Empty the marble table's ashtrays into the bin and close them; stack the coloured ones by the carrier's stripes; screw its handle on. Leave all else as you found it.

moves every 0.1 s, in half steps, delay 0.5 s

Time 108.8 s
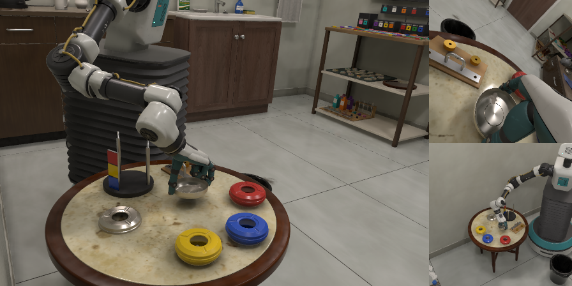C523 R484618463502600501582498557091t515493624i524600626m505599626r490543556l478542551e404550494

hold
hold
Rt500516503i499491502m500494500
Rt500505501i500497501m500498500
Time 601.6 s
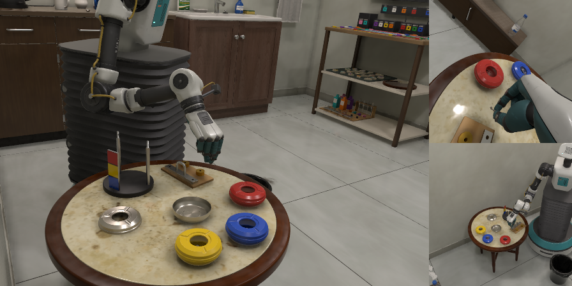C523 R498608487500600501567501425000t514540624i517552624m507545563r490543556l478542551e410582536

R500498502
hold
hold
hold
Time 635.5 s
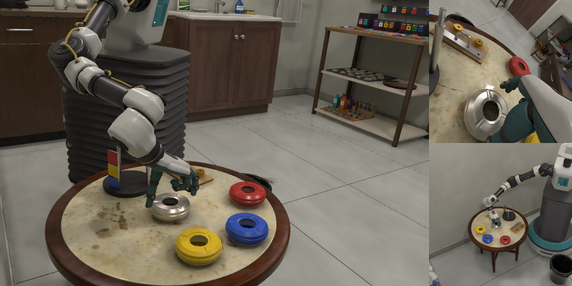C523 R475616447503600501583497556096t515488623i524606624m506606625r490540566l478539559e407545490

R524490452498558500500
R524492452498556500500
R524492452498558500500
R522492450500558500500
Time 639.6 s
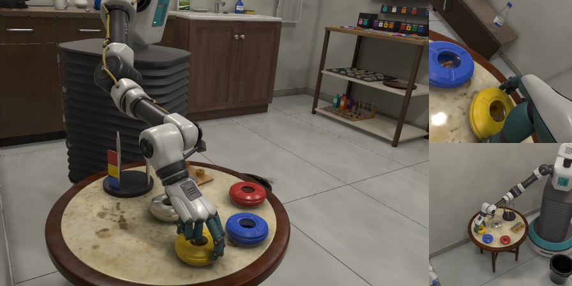C523 R493622412502600498574498432094t516492624i524601625m506601625r490540566l478539559e434556496

R478462502m500489500r500500497l500500498
R444464502l500500498
R408480504r500501497l500500498
R388494506
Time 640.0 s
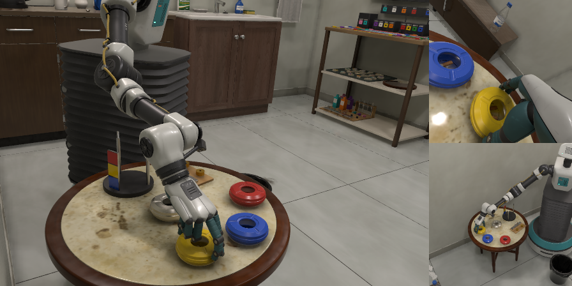C523 R493621412502600498573498432091t515496625i524602625m506602626r490540562l479539556e434556496

R388498506
R404508506i498488502r500501499l500501499
R426520504
R452528504
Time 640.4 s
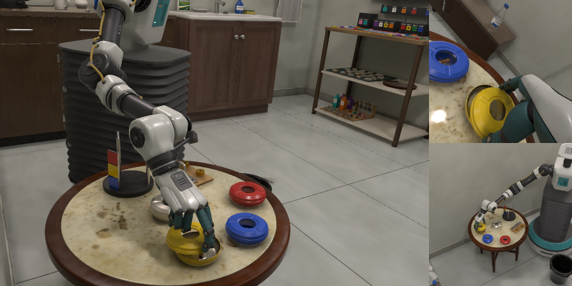C523 R485616412501600498573498432091t515495624i524601626m506601626r490540559l479540553e424555495

R476528504r499501499l500501499
R492526504
R498520502
R500510504
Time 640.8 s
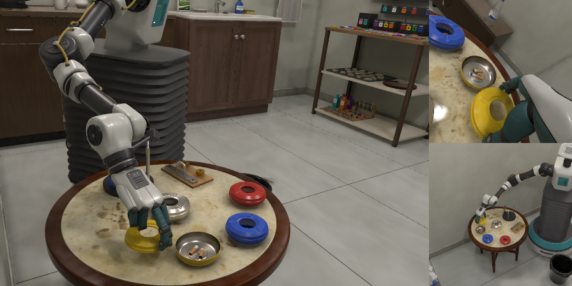C523 R464618413502600498574497432091t515495624i524601626m506601626r490541557l479540552e401546492

hold
hold
hold
hold
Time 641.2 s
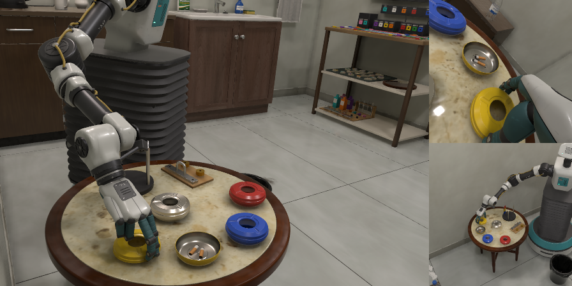C523 R460624413502600498574497432091t515495624i523601625m506601626r490542556l478542551e399547493

hold
R498498504
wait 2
Rt501512502i500494502m500495501
Rt500500501i500499500m500499500
Rt500498500i500502500m500502500
Rt500496499i500504499m500504500
Rt500495499i500504499r500499502l500499501
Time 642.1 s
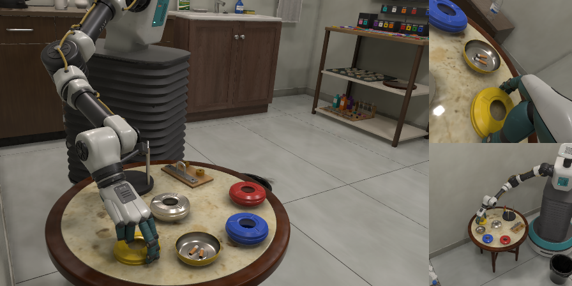C523 R460626413502600498574498432091t515495624i523602625m506601626r490542556l478542551e401548493

Rt500495499m501503500r501497503l500499503
Rr500499506
Rl501498506
Rr500500504l501500503
Rr500500502l500500503
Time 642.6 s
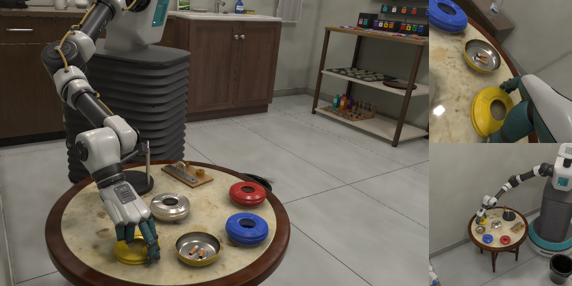C523 R460626413502600498574498432096t515492624i524604625m506603626r490542556l478542551e401548494

R500492504r500500502l500500502
Rr500500502l501499503
R500482502r500500502l501499502
R500466502r500500502
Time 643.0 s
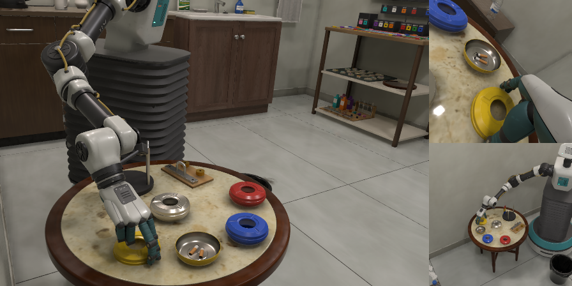C523 R460626413502600498574498432096t515488623i524606624m506606626r490540562l478539556e401548494

R522458502
R556466504
R584474502
R596480502
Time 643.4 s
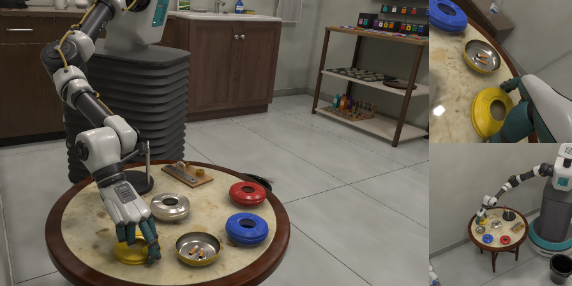C523 R460626413502600498573498432096t515487623i524606624m506606626r490540565l479539559e400548493

R594482500
R590484500
R576484502500500502500
R558486504
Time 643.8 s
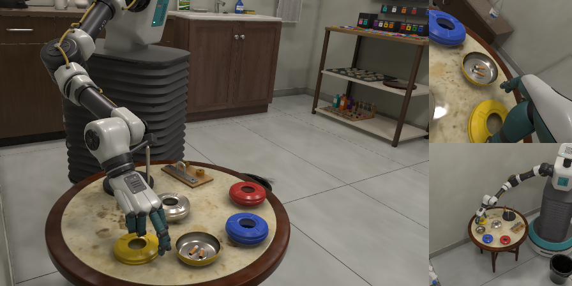C523 R465620413502600498574498432096t515487623i524606624m506606626r490540566l479539559e401547492

R532490504
hold
hold
hold
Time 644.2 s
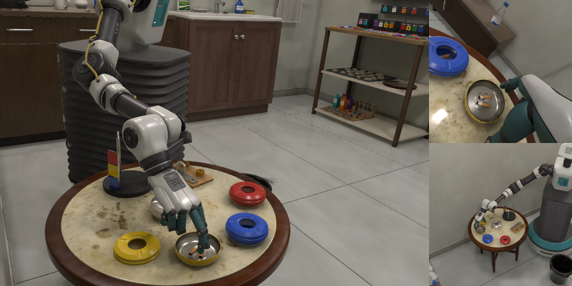C523 R484617412502600499573498432096t515487623i524606624m506606626r490540566l479539559e420555494

hold
hold
R498494500
hold
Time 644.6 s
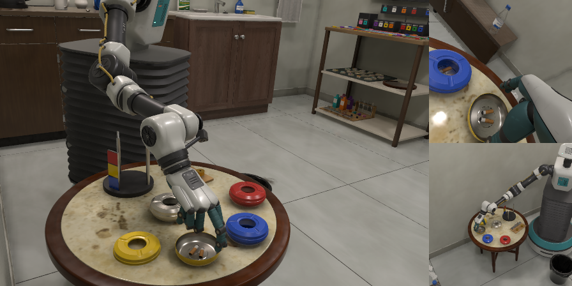C523 R493616412501600499573499432096t515487623i524606624m506606626r490540566l479539559e430555495

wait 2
R496508504
R496522502
R498528502
R498522502
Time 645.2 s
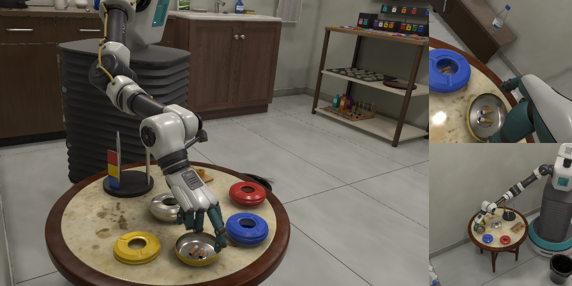C523 R493616412501600499573499432096t515487623i524606624m506606626r490540566l479539559e430555495

R498520504
R498516504
R498508504
R498500504
hold
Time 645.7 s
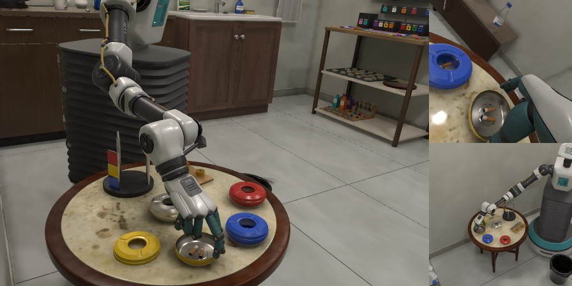C523 R492620412501600499573499432096t515487623i524606624m506606626r490540566l479539559e433556496

hold
hold
hold
R500494504
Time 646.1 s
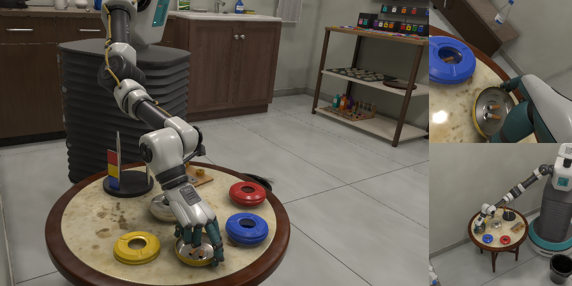C523 R492625412501600499573499432096t515487623i524606624m506606626r490540566l479539559e436556497

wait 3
Rt500510501i500488501m500488499
hold
Rt500509501i500488500m500489499
Rt500509503i500500501m500502501
Rt500516503i499495502m500497501r500500497l500501498
Rt500526503i499491503m500493501l501500497
Rt501525502i499486502m500489500r500500497
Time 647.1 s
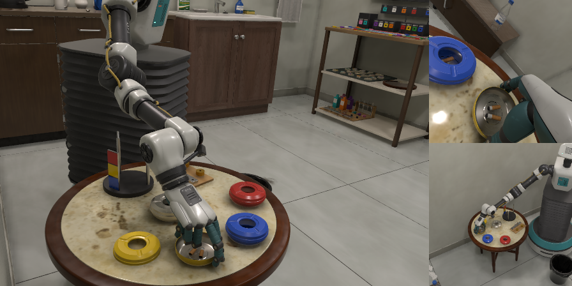C523 R492624412501600499573499432096t515489623i524603625m506604626r490540566l479539559e436556497

Ri499485503r500500497l501500498
R498482506t501522502m500488501r500500497l500500498
R500462510t501523502l500500498
R502446526500496498500r500500497l500500498
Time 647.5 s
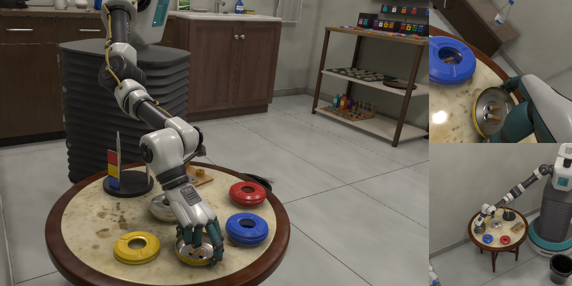C523 R492624412501600499573499432093t515493624i524601625m507601625r490540566l479539559e436556497

R508446554500492498500
R514454580500488500500m500489500r500501497l500501498
R520458596500484500500
R524462606500482500500
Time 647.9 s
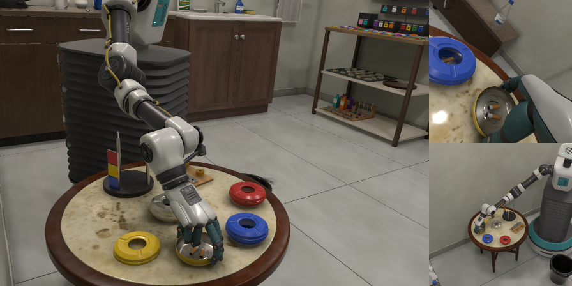C523 R492624412501600499573499432091t515495625i524601625m506600625r490540562l479539556e435556497

R524468612500482500500r500501498l500501498
R524478612502482500500
R524486612502482500500
R524492614502482500500r499502499l500501499
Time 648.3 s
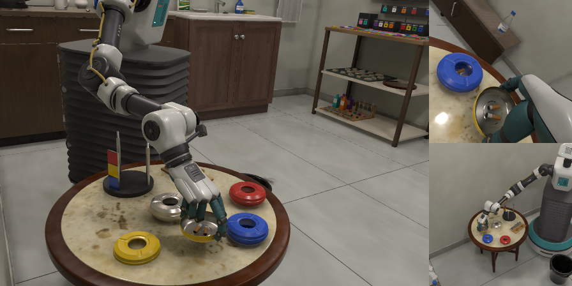C523 R494615419501600499576498435091t515495624i524601625m506600626r490540559l479539554e421558497

R524496614500482500500
R524496612500480500500
R524496612502480500500
R524496610502482500500
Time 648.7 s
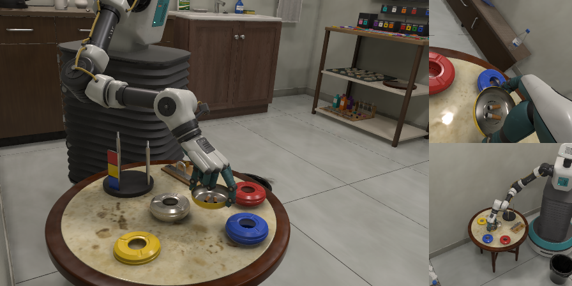C523 R499609441501600498583498445091t515495624i524601625m506600626r490541557l478541552e409560500

R524496610500482500500
R524496602500484500500
R518496580500486500500
R512498556502490500500
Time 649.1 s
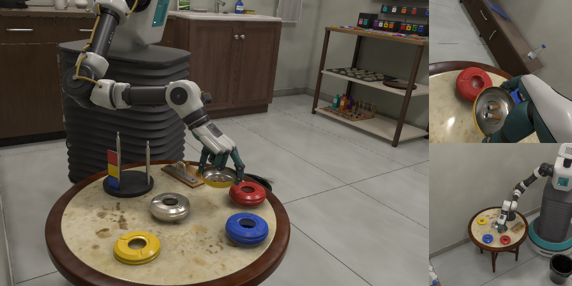C523 R504608464501600498590498456091t515495624i524601625m506600626r490543556l478542551e408568509

R504496528
hold
hold
hold
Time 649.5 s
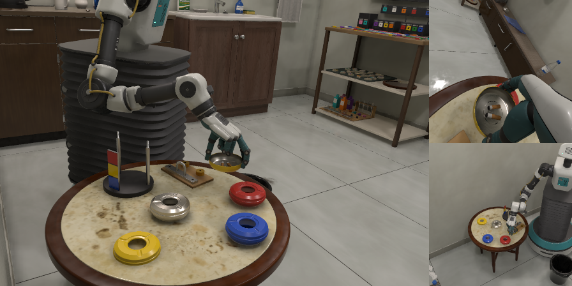C523 R509608489501600499595498469091t515495624i524601625m506600626r490543556l478542551e413579525

R500498502
B500500501
B500500508
B500500521
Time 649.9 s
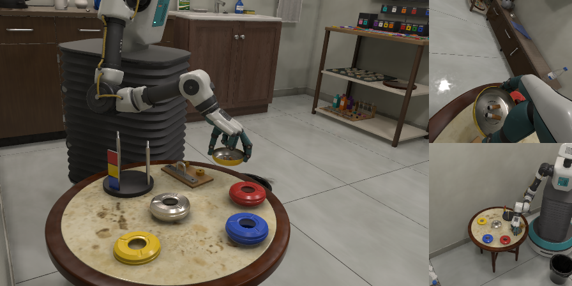C523 R511608497501600500596498474091t515495624i524601625m506600626r490543556l478542551e416582532

B500500536
B500500549
B500500559
B500500568
B500500573
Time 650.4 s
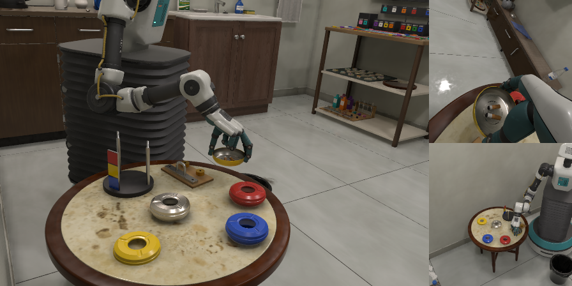C523 R512608497501600500597499474091t515495624i524601625m506600626r490543556l478542551e417582532

B500500574
B500500574
Rt502522502i498485502 B500500570
B500500563
